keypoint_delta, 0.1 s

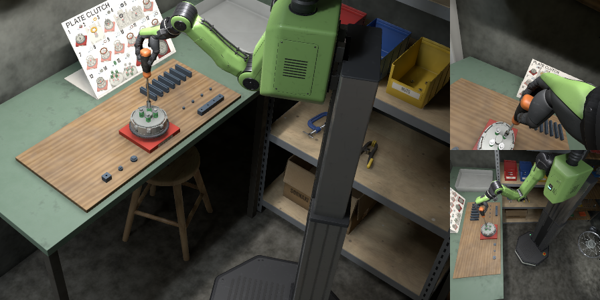R -208 1157 1633, -20 97 -11, -72 -7 69, 25, tips 15 27 124, 24 66 125, 7 68 124, -10 43 56. Base. Camera 2317, 3 69 73, 100 -4 0

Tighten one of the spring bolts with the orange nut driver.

R500501501488499510510501490t514533486i497484495m499484495r500500500 B500500500
